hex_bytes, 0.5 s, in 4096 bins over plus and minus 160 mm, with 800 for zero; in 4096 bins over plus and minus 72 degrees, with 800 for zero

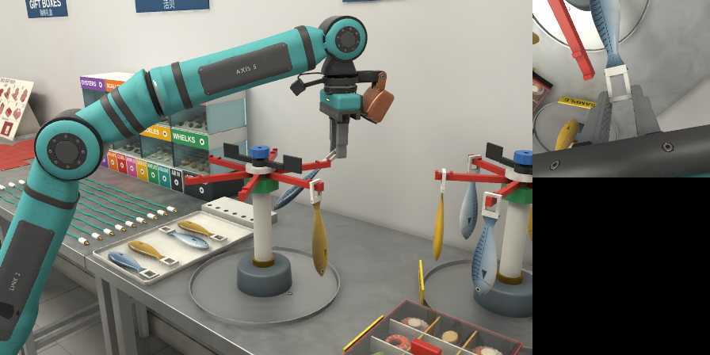R 142 264 987, -1 100 1, -22 -1 98, 25. Base. Camera 528, -1 31 95, 100 3 0

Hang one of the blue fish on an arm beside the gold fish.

8927867FF80B8037CBCAF800800800
